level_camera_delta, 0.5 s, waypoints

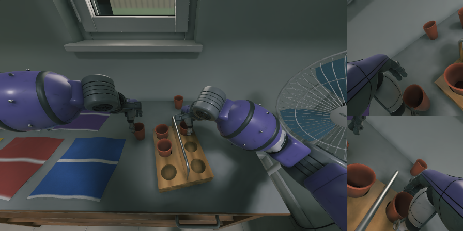R 56 373 343, 0 100 0, -21 0 98, 51, tips 15 11 124, 24 78 125, 6 77 125, -10 43 56. L -156 341 341, 0 100 0, -1 0 -100, 76, tips 15 -1 125, 23 -92 125, 6 -92 125, -10 -40 66. Base. Head 0 42. Camera 1248, 0 67 74, 100 0 0

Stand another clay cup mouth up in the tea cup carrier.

R500499500499501500511t500498500i500507500m500508500r500497508 L500500500500500500499t500500500i500500500m500500500r500500500 B500500500
